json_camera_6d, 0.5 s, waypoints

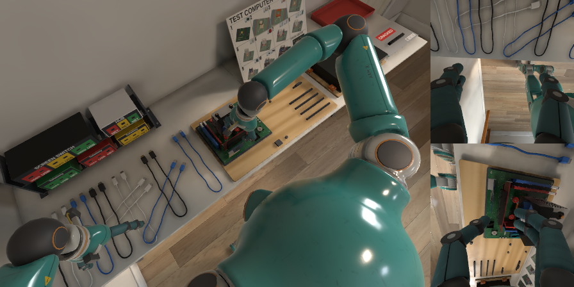R 81 -40 734, -4 33 94, -73 -65 19, 41, tips 0 -30 145, 12 28 147, -12 28 147. L -260 253 535, 5 43 90, 81 -54 21, 126, tips 0 75 145, 12 -74 147, -12 -74 147. Base. Camera 795, -5 -43 -90
{"right": {"position": [0.081, -0.040, 0.734], "rotation": [-0.680, 0.684, -0.264, -0.732, -0.653, 0.194], "gripper": 0.041, "thumb": [0.000, -0.030, 0.145], "index": [0.012, 0.028, 0.147], "middle": [-0.012, 0.028, 0.147]}, "left": {"position": [-0.260, 0.253, 0.535], "rotation": [-0.581, -0.722, 0.377, 0.812, -0.544, 0.211], "gripper": 0.126, "thumb": [0.000, 0.075, 0.145], "index": [0.012, -0.074, 0.147], "middle": [-0.012, -0.074, 0.147]}, "base": [0.000, 0.000, 0.000]}

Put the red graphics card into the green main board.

{"right": {"position": [0.128, -0.050, 0.704], "rotation": [0.138, 0.904, -0.405, -0.990, 0.128, -0.051], "gripper": 0.059, "thumb": [0.000, -0.039, 0.146], "index": [0.012, 0.038, 0.147], "middle": [-0.012, 0.038, 0.147]}, "left": {"position": [-0.260, 0.253, 0.535], "rotation": [-0.581, -0.721, 0.377, 0.812, -0.543, 0.212], "gripper": 0.126, "thumb": [0.000, 0.075, 0.145], "index": [0.012, -0.074, 0.147], "middle": [-0.012, -0.074, 0.147]}, "base": [0.000, 0.000, 0.000]}
